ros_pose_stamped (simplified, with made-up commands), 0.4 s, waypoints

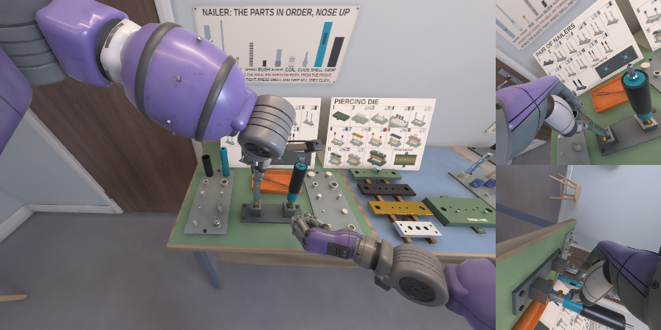R 434 -89 886, 86 37 -34, -40 92 0, 12, tips 15 28 124, 15 66 125, 6 43 74, -10 40 66. L 493 42 982, 0 3 -100, -97 -26 -1, 9, tips 17 -33 125, 24 -57 125, 5 -58 124, -10 -43 56. Base. Head 10 42. Camera 176 14 1295, 73 13 -67, 17 -99 0
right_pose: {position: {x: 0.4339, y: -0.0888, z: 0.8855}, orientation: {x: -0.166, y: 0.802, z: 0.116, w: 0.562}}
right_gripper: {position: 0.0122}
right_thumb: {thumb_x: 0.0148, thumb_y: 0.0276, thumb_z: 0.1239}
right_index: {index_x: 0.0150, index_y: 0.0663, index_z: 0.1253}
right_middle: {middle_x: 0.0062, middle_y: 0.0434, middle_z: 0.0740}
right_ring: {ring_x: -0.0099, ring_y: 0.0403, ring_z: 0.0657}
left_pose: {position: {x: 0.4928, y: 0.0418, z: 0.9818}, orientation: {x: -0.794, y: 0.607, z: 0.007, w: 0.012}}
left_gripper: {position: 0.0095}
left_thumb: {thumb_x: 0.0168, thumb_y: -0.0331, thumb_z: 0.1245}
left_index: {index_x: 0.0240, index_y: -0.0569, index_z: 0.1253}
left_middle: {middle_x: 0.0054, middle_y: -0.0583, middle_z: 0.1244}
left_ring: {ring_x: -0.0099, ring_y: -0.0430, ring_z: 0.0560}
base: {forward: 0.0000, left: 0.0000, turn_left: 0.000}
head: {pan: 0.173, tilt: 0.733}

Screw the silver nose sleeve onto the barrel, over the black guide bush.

right_pose: {position: {x: 0.4342, y: -0.0888, z: 0.8855}, orientation: {x: -0.166, y: 0.802, z: 0.116, w: 0.562}}
right_gripper: {position: 0.0121}
right_thumb: {thumb_x: 0.0149, thumb_y: 0.0276, thumb_z: 0.1239}
right_index: {index_x: 0.0149, index_y: 0.0660, index_z: 0.1252}
right_middle: {middle_x: 0.0066, middle_y: 0.0435, middle_z: 0.0743}
left_pose: {position: {x: 0.4924, y: 0.0428, z: 0.9811}, orientation: {x: -0.487, y: 0.873, z: 0.008, w: 0.008}}
left_gripper: {position: 0.0000}
left_thumb: {thumb_x: 0.0140, thumb_y: -0.0458, thumb_z: 0.1206}
left_index: {index_x: 0.0228, index_y: -0.0524, index_z: 0.1237}
left_middle: {middle_x: 0.0054, middle_y: -0.0507, middle_z: 0.1208}
left_ring: {ring_x: -0.0099, ring_y: -0.0428, ring_z: 0.0560}
base: {forward: -0.0001, left: 0.0000, turn_left: 0.000}
